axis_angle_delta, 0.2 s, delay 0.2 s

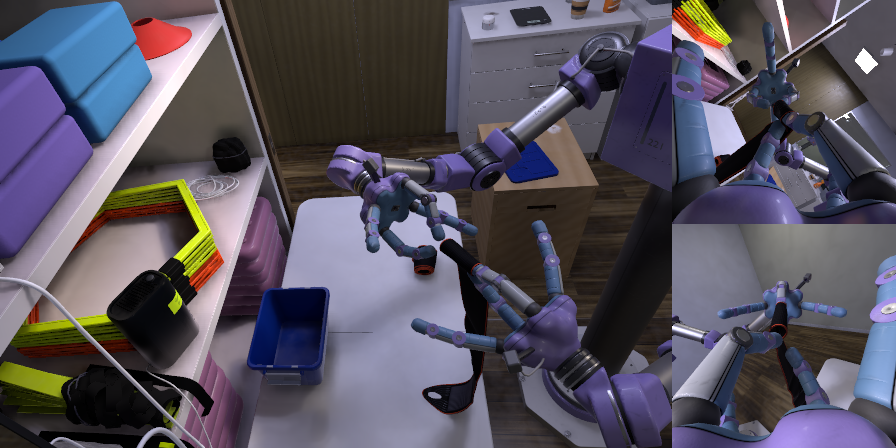R 701 -123 524, 0 100 -8, 50 -6 -87, 14, tips 0 -17 177, 141 0 162, 0 17 176, -141 0 161. L 699 -15 534, 0 -99 17, 24 16 96, 0, tips 0 10 180, 131 0 169, 0 -10 180, -131 0 169. Camera 1078 303 1140, -30 -66 -69, -83 54 -15

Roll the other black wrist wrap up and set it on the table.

right position: 0.2 -0.1 0.3; rotation: -0.06 -0.99 0.10 47.4; gripper: 1.1; thumb: 0.0 0.2 0.0; index: 0.4 0.0 -0.4; middle: 0.0 -0.3 0.1; ring: -0.3 0.0 -0.3
left position: 0.0 0.0 0.0; gripper: 0.0; thumb: 0.0 -0.6 -0.3; index: 0.0 0.0 0.0; middle: 0.0 0.8 -0.4; ring: 0.0 0.0 0.0
